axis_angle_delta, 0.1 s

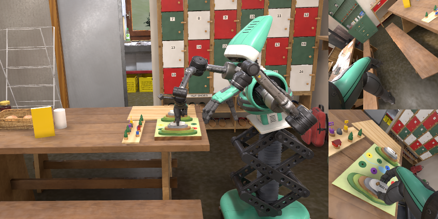R 500 3 92, 0 1 -100, -8 -100 -1, 27, tips 15 26 124, 23 68 125, 6 69 125, -10 43 56, -22 42 51. L 374 544 285, -1 0 -100, -100 0 1, 96, tips 15 12 123, 21 -106 124, 4 -106 125, -13 -107 122, -28 -104 102. Base. Camera 626 1753 693, -3 -96 -29, -100 4 -3

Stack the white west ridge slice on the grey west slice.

right position: 0.0 0.0 -0.2; gripper: 1.2; thumb: 0.1 1.6 -0.5; index: -0.1 -0.8 -0.2; middle: 0.0 -0.8 -0.3; ring: 0.0 0.0 -0.1; little: 0.0 0.0 0.0
left position: 0.0 0.0 0.0
